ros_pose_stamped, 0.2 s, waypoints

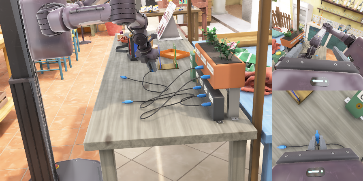R 518 -34 867, 32 28 -90, 66 -75 0, 13. L 449 80 1235, -6 -98 -19, -98 2 18, 110. Base. Camera 150 -1510 1342, 17 92 -36, 97 -21 -8
right_pose: {position: {x: 0.5176, y: -0.0344, z: 0.8671}, orientation: {x: -0.914, y: -0.342, z: -0.205, w: 0.077}}
right_gripper: {position: 0.0126}
left_pose: {position: {x: 0.4492, y: 0.0796, z: 1.2353}, orientation: {x: 0.581, y: -0.509, z: 0.390, w: 0.501}}
left_gripper: {position: 0.1100}
base: {forward: 0.0000, left: 0.0000, turn_left: 0.000}

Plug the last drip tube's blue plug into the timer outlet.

right_pose: {position: {x: 0.5382, y: -0.0415, z: 0.8663}, orientation: {x: -0.937, y: -0.265, z: -0.222, w: 0.060}}
right_gripper: {position: 0.0000}
left_pose: {position: {x: 0.4492, y: 0.0797, z: 1.2353}, orientation: {x: 0.581, y: -0.509, z: 0.390, w: 0.501}}
base: {forward: -0.0002, left: 0.0000, turn_left: 0.000}
